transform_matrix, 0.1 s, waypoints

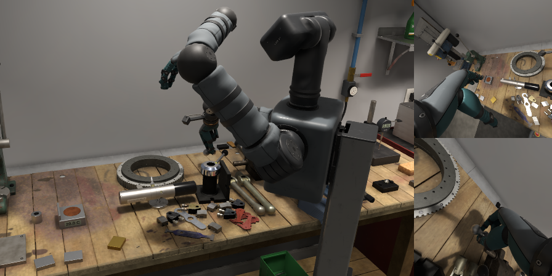R 457 -419 962, -32 0 -95, 67 -71 -22, 1, tips 15 36 124, 16 60 125, 6 44 64, -10 41 57, -22 41 52. L 382 -19 1339, 0 0 -100, -100 0 0, 96, tips 15 12 123, 21 -106 124, 4 -106 125, -13 -107 122, -28 -104 102. Camera -109 1028 1683, 34 -85 -39, -92 -39 5
right matrix: 0.673 0.666 -0.321 0.457 0.703 -0.712 -0.003 -0.419 -0.231 -0.223 -0.947 0.962; gripper: 0.001; thumb: 0.015 0.036 0.124; index: 0.016 0.060 0.125; middle: 0.006 0.044 0.064; ring: -0.010 0.041 0.057; little: -0.022 0.041 0.052
left matrix: 0.002 -1.000 -0.003 0.382 -1.000 -0.002 0.000 -0.019 0.000 0.003 -1.000 1.339; gripper: 0.096; thumb: 0.015 0.012 0.123; index: 0.021 -0.106 0.124; middle: 0.004 -0.106 0.125; ring: -0.013 -0.107 0.122; little: -0.028 -0.104 0.102

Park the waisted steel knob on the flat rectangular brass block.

right matrix: 0.585 0.752 -0.303 0.472 0.781 -0.624 -0.040 -0.405 -0.219 -0.213 -0.952 0.997; gripper: 0.000; thumb: 0.016 0.051 0.119; index: 0.018 0.046 0.120; middle: 0.006 0.045 0.062; ring: -0.010 0.042 0.056; little: -0.022 0.042 0.051
left matrix: 0.002 -1.000 -0.001 0.382 -1.000 -0.002 -0.001 -0.019 0.001 0.001 -1.000 1.338
